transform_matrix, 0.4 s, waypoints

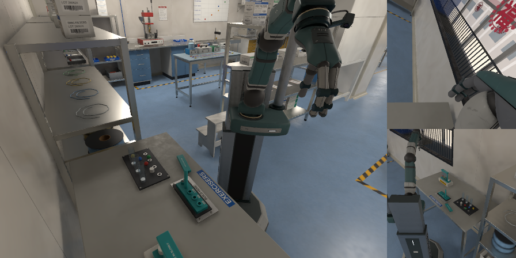R 670 -10 1426, 2 0 -100, 100 -5 2, 85, tips 15 -4 124, 24 94 126, 6 98 125. Base. Camera 1084 -212 1587, -85 -9 -52, -11 99 1
matrix: 0.049 0.999 0.019 0.670 0.999 -0.049 0.005 -0.010 0.006 0.019 -1.000 1.426; gripper: 0.085; thumb: 0.015 -0.004 0.124; index: 0.024 0.094 0.126; middle: 0.006 0.098 0.125
base: 0.000 0.000 0.000

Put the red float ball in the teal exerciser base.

matrix: 0.200 0.973 0.118 0.619 0.979 -0.203 0.012 -0.076 0.036 0.113 -0.993 1.363; gripper: 0.049; thumb: 0.015 0.016 0.124; index: 0.024 0.077 0.126; middle: 0.006 0.079 0.125
